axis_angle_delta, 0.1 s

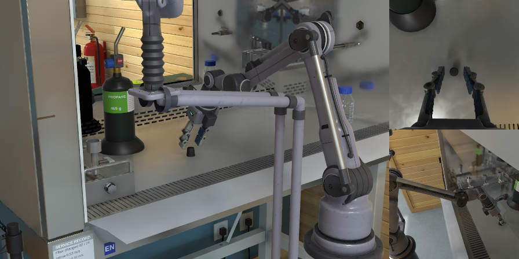R 588 -30 47, 50 -3 -86, -4 -100 1, 44. Camera -701 937 548, 76 -58 -28, -61 -79 -1

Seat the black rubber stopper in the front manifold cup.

position: 0.0 0.0 -0.6; rotation: 0.19 0.96 -0.21 0.1
